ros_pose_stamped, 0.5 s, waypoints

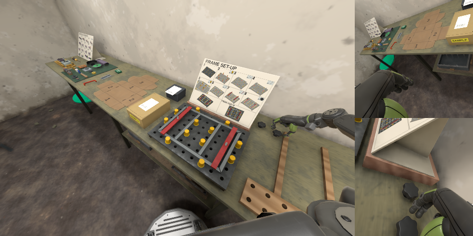R 417 -664 860, 0 0 -100, 97 23 0, 50, tips 15 15 124, 23 79 125, 6 79 125, -10 40 66, -21 39 60. L 302 429 1179, 0 0 -100, -100 0 0, 96, tips 15 12 123, 21 -106 124, 4 -106 125, -13 -107 122, -28 -104 102. Base. Head -10 45. Camera 100 -15 1392, 70 -12 -71, -18 -98 0
right_pose: {position: {x: 0.4173, y: -0.6641, z: 0.8599}, orientation: {x: -0.622, y: -0.783, z: -0.001, w: 0.001}}
right_gripper: {position: 0.0497}
right_thumb: {thumb_x: 0.0152, thumb_y: 0.0145, thumb_z: 0.1238}
right_index: {index_x: 0.0235, index_y: 0.0792, index_z: 0.1249}
right_middle: {middle_x: 0.0064, middle_y: 0.0792, middle_z: 0.1249}
right_ring: {ring_x: -0.0096, ring_y: 0.0399, ring_z: 0.0656}
right_little: {little_x: -0.0214, little_y: 0.0388, little_z: 0.0598}
left_pose: {position: {x: 0.3018, y: 0.4295, z: 1.1795}, orientation: {x: -0.707, y: 0.707, z: 0.000, w: 0.001}}
left_gripper: {position: 0.0960}
left_thumb: {thumb_x: 0.0151, thumb_y: 0.0120, thumb_z: 0.1231}
left_index: {index_x: 0.0211, index_y: -0.1057, index_z: 0.1242}
left_middle: {middle_x: 0.0040, middle_y: -0.1062, middle_z: 0.1253}
left_ring: {ring_x: -0.0125, ring_y: -0.1069, ring_z: 0.1215}
left_little: {little_x: -0.0281, little_y: -0.1044, little_z: 0.1022}
base: {forward: 0.0000, left: 0.0000, turn_left: 0.000}
head: {pan: -0.176, tilt: 0.784}

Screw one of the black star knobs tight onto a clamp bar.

right_pose: {position: {x: 0.4175, y: -0.6647, z: 0.8497}, orientation: {x: -0.622, y: -0.783, z: -0.002, w: 0.002}}
right_gripper: {position: 0.0436}
right_thumb: {thumb_x: 0.0152, thumb_y: 0.0205, thumb_z: 0.1238}
right_index: {index_x: 0.0235, index_y: 0.0742, index_z: 0.1249}
right_middle: {middle_x: 0.0064, middle_y: 0.0742, middle_z: 0.1249}
right_ring: {ring_x: -0.0096, ring_y: 0.0400, ring_z: 0.0649}
right_little: {little_x: -0.0212, little_y: 0.0388, little_z: 0.0598}
left_pose: {position: {x: 0.3017, y: 0.4296, z: 1.1795}, orientation: {x: -0.707, y: 0.707, z: 0.000, w: 0.001}}
base: {forward: 0.0000, left: -0.0001, turn_left: 0.000}
head: {pan: -0.175, tilt: 0.784}
